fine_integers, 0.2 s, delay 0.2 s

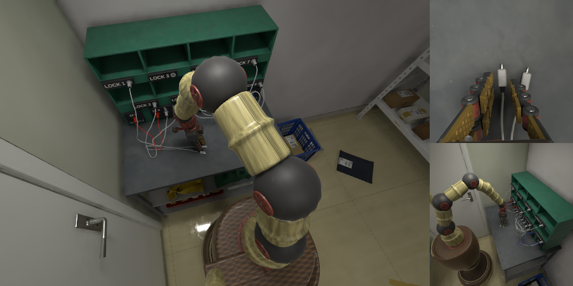R 534 121 825, -4 -19 -98, -97 23 0, 25. Base. Camera 43 177 1697, 48 -13 -87, -26 -97 0
53418,12091,82470,18509,-23426,1818,2498,0,0,0

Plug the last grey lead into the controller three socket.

53382,12099,82435,18532,-23452,1828,3,-7,2,1
